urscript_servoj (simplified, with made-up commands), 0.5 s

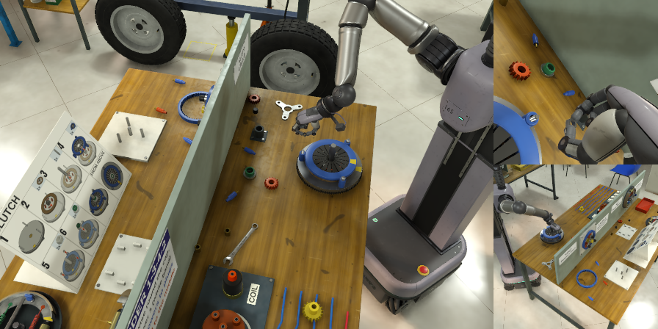R joints 141 51 13 126 51 58 -61, 456 -277 128, 3 -3 -100, 79 -61 4, 4, tips 15 27 90, 16 48 91, 6 38 53, -8 36 47. Torso joints 797. Base. Camera 1164 490 1244, -34 -53 -78, -84 54 0
servoj([2.4687, 0.8868, 0.2184, 2.2006, 0.8837, 1.0063, -1.0633])
rq_move(243)
set_thumb([0.015, 0.027, 0.090])
set_index([0.016, 0.048, 0.091])
set_middle([0.006, 0.038, 0.053])
set_ring([-0.008, 0.036, 0.047])
set_torso([0.797])
set_base([0.000, 0.000, 0.0000])

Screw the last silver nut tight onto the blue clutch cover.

servoj([2.3902, 0.9189, 0.1973, 2.1461, 0.6259, 0.7259, -1.2510])
rq_move(255)
set_thumb([0.016, 0.032, 0.088])
set_index([0.017, 0.042, 0.088])
set_base([0.000, 0.000, -0.0001])
